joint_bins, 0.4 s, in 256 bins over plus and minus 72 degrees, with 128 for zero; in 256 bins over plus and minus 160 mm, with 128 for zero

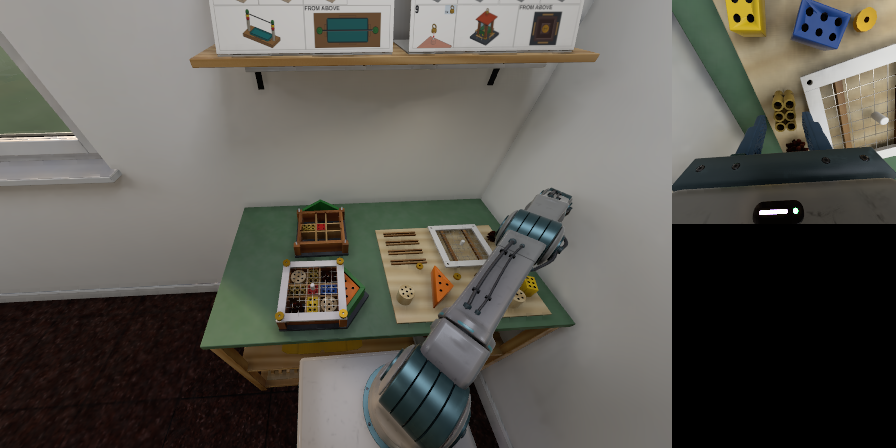R joints 49 71 -7 40 8 69 -39, 503 -557 82, 1 0 -100, 26 97 0, 47. Torso joints 559. Base. Camera 4 144 772, 69 -5 -72, -7 -100 0

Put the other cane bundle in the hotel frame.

128 131 128 128 128 126 128 109 128 128 128 128
